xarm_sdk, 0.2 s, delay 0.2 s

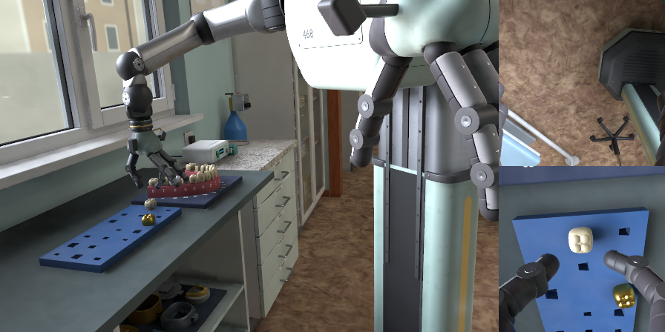R 393 -473 93, 0 -1 -100, -70 71 -1, 37, tips 0 -29 145, 23 102 129, 0 26 147, -23 100 131. L 353 433 312, 0 0 -100, 0 -100 0, 126, tips 0 76 145, 23 -74 147, 0 -74 147, -23 -74 147. Base. Camera 612 668 403, -41 -88 -24, -90 43 -7
right.set_servo_cartesian([392.8, -473.4, 93.3, -179.7, -0.2, -135.2])
right.set_gripper_position(252)
right.move_thumb(0.0, -28.7, 144.6)
right.move_index(23.0, 102.4, 128.9)
right.move_middle(0.0, 26.4, 146.6)
right.move_ring(-23.0, 100.0, 131.4)
left.set_servo_cartesian([353.5, 433.2, 312.3, 180.0, 0.1, 0.0])
left.set_gripper_position(850)
left.move_thumb(0.0, 75.7, 144.9)
left.move_index(23.0, -74.1, 146.5)
left.move_middle(0.0, -74.1, 146.5)
left.move_ring(-23.0, -74.1, 146.5)
base.move(0.0, 0.0, 0.0)

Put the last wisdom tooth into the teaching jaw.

right.set_servo_cartesian([394.6, -471.3, 89.1, -179.7, -0.2, -135.5])
right.set_gripper_position(244)
right.move_thumb(0.0, -28.3, 144.4)
right.move_index(23.0, 102.5, 128.8)
right.move_middle(0.0, 25.4, 146.6)
right.move_ring(-23.0, 102.2, 129.6)
left.set_servo_cartesian([353.3, 433.1, 312.3, 179.9, 0.1, 0.0])
base.move(-0.1, 0.1, 0.0)
